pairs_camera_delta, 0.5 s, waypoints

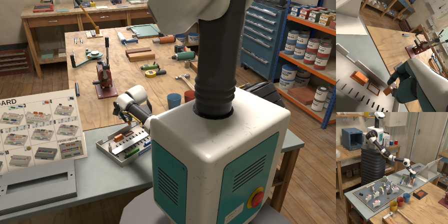R -192 40 1303, 10 72 68, -72 -42 55, 0, tips 0 40 121, 19 54 124, 6 45 62, -10 43 56, -22 42 51. Base. Camera 812, -1 -85 -53

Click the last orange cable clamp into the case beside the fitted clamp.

position x=+1 y=+41 z=+26 rotation rx=+0.2 ry=-0.1 rz=+0.1 thumb thumb_x=+17 thumb_y=+21 thumb_z=-8 index index_x=+1 index_y=-18 index_z=-8 middle middle_x=+0 middle_y=+0 middle_z=+1 ring ring_x=+0 ring_y=+0 ring_z=+0 little little_x=+1 little_y=+0 little_z=+0 | base forward=+0 left=+0 turn_left=+0.0
